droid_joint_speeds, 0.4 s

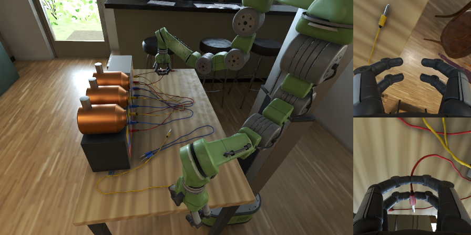R joints 39 1 50 61 121 144 78, 434 -492 82, 0 -4 -100, 100 8 0, 0, tips 18 -7 130, 18 5 130, -18 11 129, -18 -11 129. L joints 31 -20 73 60 119 149 27, 420 400 99, 0 0 -100, -49 87 0, 34, tips 18 25 131, 18 -25 131, -18 -25 130, -18 25 131. Torso joints 709. Base. Camera 519 620 672, -14 -74 -66, -99 13 6

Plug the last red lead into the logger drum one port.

[-0.23, -0.15, 0.34, -0.15, -0.02, 0.06, -1.00, 1.00, 0.000, 0.000, 0.000, 0.000, 0.000, 0.000, 0.000, 0.000, 0.000, 0.000, 0.000, 0.000, 0.00, 0.00, 0.00, 0.00, 0.00, 0.00, 0.00, 0.74, 0.000, 0.000, 0.000, 0.000, 0.000, 0.000, 0.000, 0.000, 0.000, 0.000, 0.000, 0.000, 0.000, 0.000, 0.000, 0.000]
